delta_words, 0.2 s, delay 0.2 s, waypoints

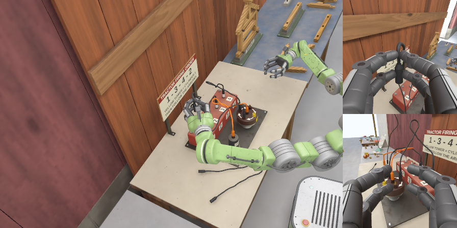R 340 1182 1332, -80 5 -59, -59 0 80, 23, tips 19 -20 147, 18 20 146, -18 19 147, -18 -20 147. L -53 881 856, -15 12 98, 99 0 15, 0, tips 18 6 147, 18 -11 147, -18 -13 146, -18 11 146. Base. Camera 1423, -12 73 68, 99 16 0

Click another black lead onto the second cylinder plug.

R open 1t499500500i500501500m500500499r500500500 L right 1 near 3 tipaway 0 close 1t500470480i500542471m500538475r500463475 B500500500
